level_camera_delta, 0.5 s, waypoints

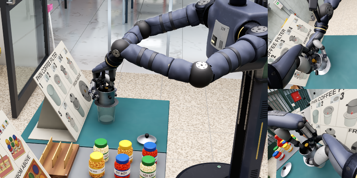R -98 811 1653, 37 48 -80, -91 0 -42, 60, tips 15 9 124, 23 84 125, 6 83 125, -10 43 56, -22 42 51. L -95 773 1648, 1 100 -3, 69 -3 -73, 23, tips 15 -28 124, 24 -66 126, 6 -66 126, -10 -40 66, -21 -39 59. Base. Camera 929, 1 43 90, 100 -2 0

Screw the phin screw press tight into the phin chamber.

R500500501500500500485t503538492i500484498m500483496r500500500l501499501 L500500503499382503492t500496500i500506500m500505500r500500500l500500500 B500500500
